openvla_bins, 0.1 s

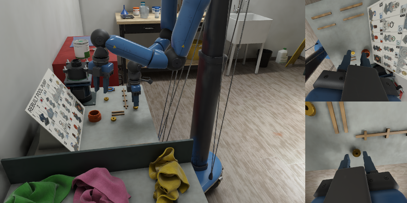R -101 4 1335, -1 86 51, -26 -49 83, 42. L -227 -55 1016, -9 87 49, -96 -20 18, 32. Base. Camera 724, 1 -86 -50

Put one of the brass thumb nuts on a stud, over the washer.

128 134 131 128 128 128 114 128 128 128 128 128 128 86 128 128 128
